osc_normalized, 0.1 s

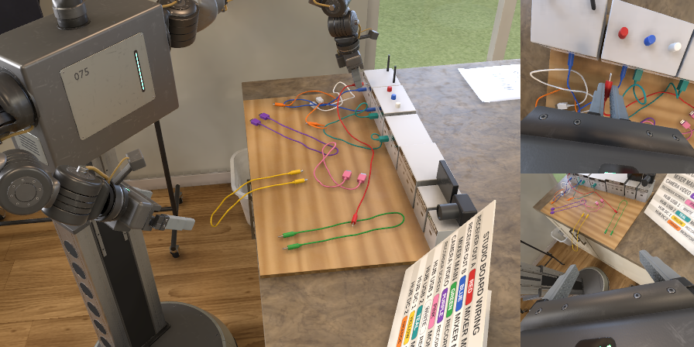R 432 -144 357, 5 75 -66, 100 -6 0, 110. L 278 789 138, 19 18 -96, 69 -73 0, 11. Base. Camera 1078 -603 1028, -52 59 -62, 77 63 -6

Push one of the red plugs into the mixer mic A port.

[0.000, 0.000, 0.000, 0.000, 0.000, 0.000, -1.00, 0.013, 0.010, -0.099, 0.000, 0.000, 0.000, 0.86, 0.000, 0.000, 0.000]
